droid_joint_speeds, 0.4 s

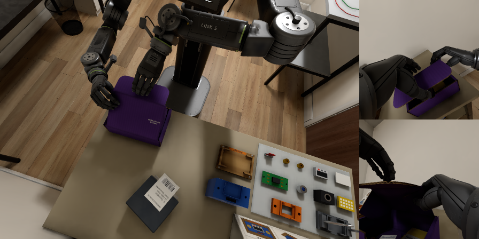R joints 24 24 -23 83 126 -31 -53, 601 -79 135, 29 90 -33, 69 5 72, 1, tips 13 34 103, 17 48 105, 4 49 104, -10 50 102, -24 49 92. L joints 94 24 -99 114 38 -77 108, 525 -27 183, 22 -23 -95, -98 -7 -21, 60, tips 13 -3 105, 18 -76 105, 3 -76 105, -10 -76 102, -23 -78 91. Torso joints 716. Base. Camera 796 167 653, -40 -6 -92, -38 92 10

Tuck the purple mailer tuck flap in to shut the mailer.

[-0.01, 0.01, 0.00, 0.02, 0.00, 0.01, 0.01, 1.00, -0.003, 0.001, -0.002, 0.002, 0.003, 0.000, 0.000, 0.000, 0.000, 0.000, 0.000, 0.000, 0.003, 0.004, 0.000, 0.10, -0.04, -0.04, -0.06, 0.09, 0.00, 0.05, 0.25, 0.000, 0.000, 0.000, 0.000, 0.000, 0.000, 0.000, 0.000, 0.000, 0.000, 0.000, 0.000, 0.000, 0.000, 0.000, -0.001, 0.000, 0.000, 0.000]
